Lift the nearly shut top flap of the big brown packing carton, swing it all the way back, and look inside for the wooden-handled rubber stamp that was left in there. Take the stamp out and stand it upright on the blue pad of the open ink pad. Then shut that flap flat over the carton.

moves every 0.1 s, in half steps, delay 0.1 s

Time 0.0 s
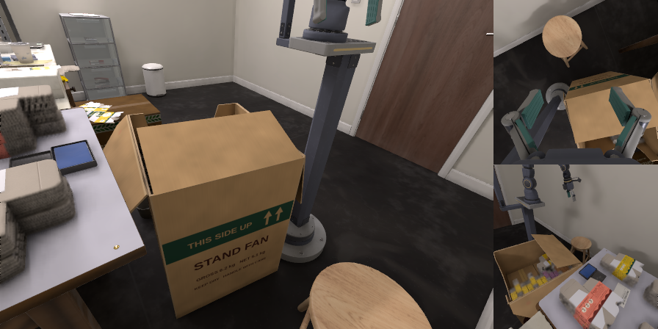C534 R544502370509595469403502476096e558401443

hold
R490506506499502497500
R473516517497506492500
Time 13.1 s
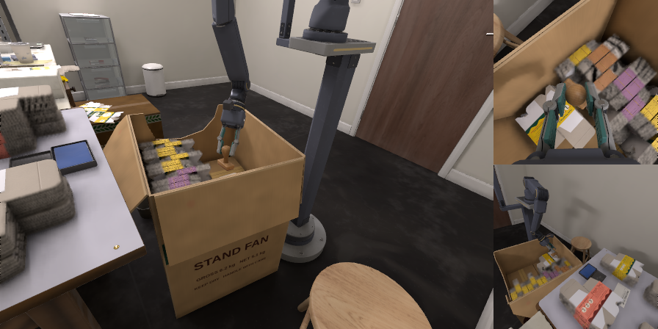C534 R488595413483576438403498523029e485483428

R426434455496502500500
R426434455
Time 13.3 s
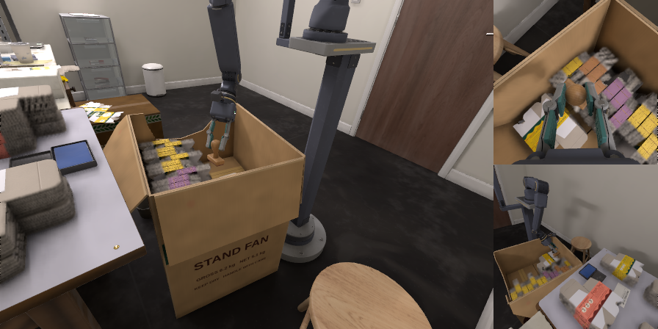C534 R480588408483576437403498524029e485474427

R427436458497502501500
R427436458
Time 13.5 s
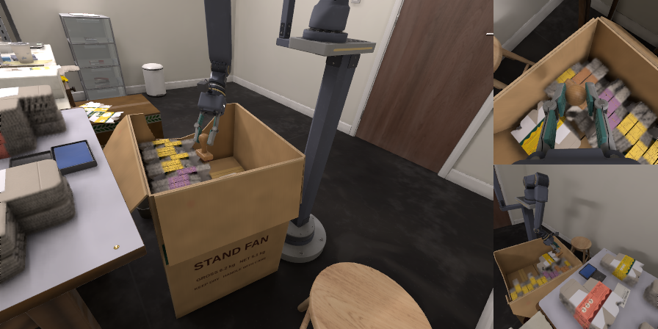C534 R472580403483575436403498524029e487466427

R428436456
R426436455499502502500e519458490
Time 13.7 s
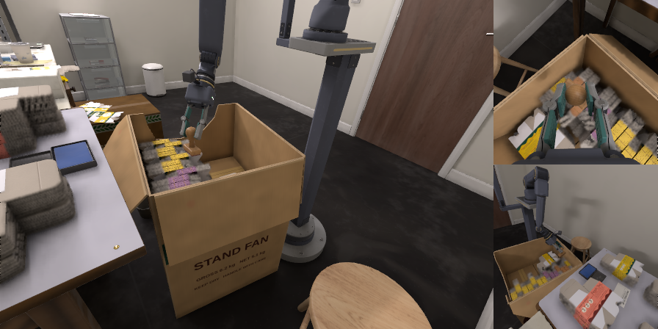C534 R464573398482575436403498525029e488459426

R425438454e517466489
R423440453500504500500e514474489
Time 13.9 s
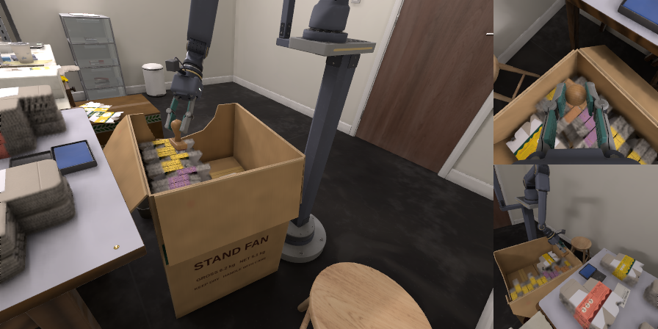C534 R455566393482575436403498525029e490454425

R423444453502504501500e514484487
R421448452502504501500e510496480
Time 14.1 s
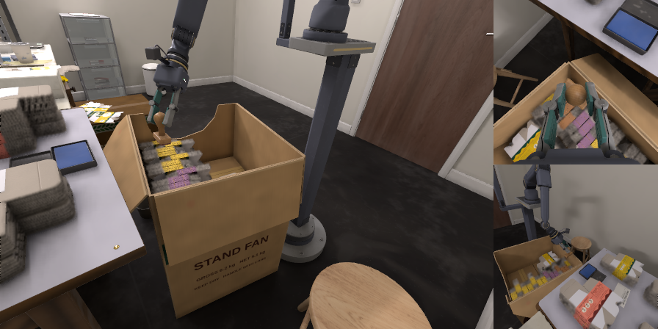C534 R445558387481575437404498527029e493451423

R418456449502504501500
R415468447504504500500
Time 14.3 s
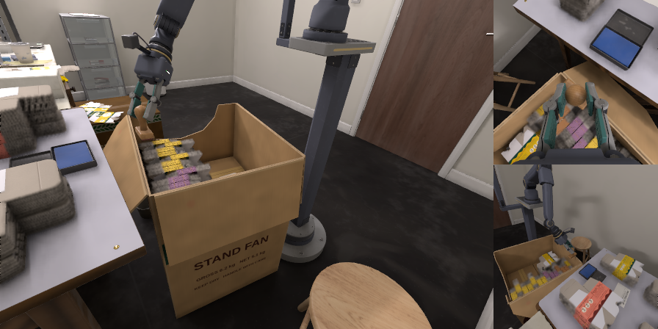C534 R436553381480576438404498528029e494452421

R411480445506506501500
R411488445507506504500
